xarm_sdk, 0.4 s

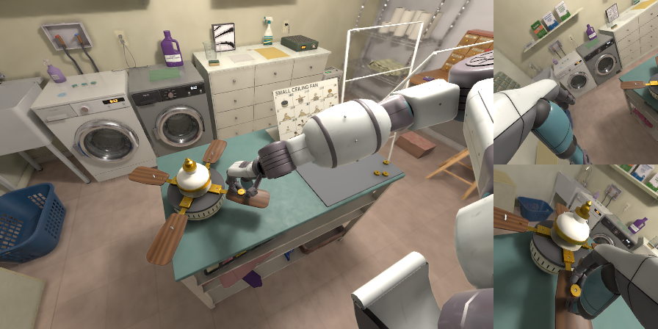R 527 -189 121, 0 -2 -100, 91 41 0, 30, tips 22 33 153, 34 82 154, 9 83 155. L 454 477 558, 0 0 -100, -100 0 0, 119, tips 21 14 152, 30 -130 154, 6 -130 154. Base. Head -25 46. Camera 150 -35 685, 63 -29 -72, -42 -91 0
right.set_servo_cartesian([527.4, -189.4, 121.1, -179.7, 1.2, 113.9])
right.set_gripper_position(213)
right.move_thumb(21.5, 32.5, 153.3)
right.move_index(33.7, 82.4, 154.4)
right.move_middle(8.8, 83.2, 154.5)
left.set_servo_cartesian([454.0, 476.6, 557.8, -179.8, 0.0, -90.0])
left.set_gripper_position(850)
left.move_thumb(21.4, 13.5, 151.9)
left.move_index(29.9, -129.6, 153.6)
left.move_middle(5.8, -130.1, 154.5)
base.move(0.0, 0.0, 0.0)
head.move(-25.1, 46.1)

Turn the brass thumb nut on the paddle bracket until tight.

right.set_servo_cartesian([529.4, -189.8, 122.7, -180.1, 0.4, 141.6])
right.set_gripper_position(214)
right.move_thumb(21.7, 32.7, 153.3)
right.move_index(33.7, 82.3, 154.4)
right.move_middle(8.8, 83.1, 154.6)
left.set_servo_cartesian([454.3, 477.0, 557.9, -179.8, 0.0, -90.0])
base.move(0.0, -0.1, 0.0)
head.move(-25.0, 46.1)
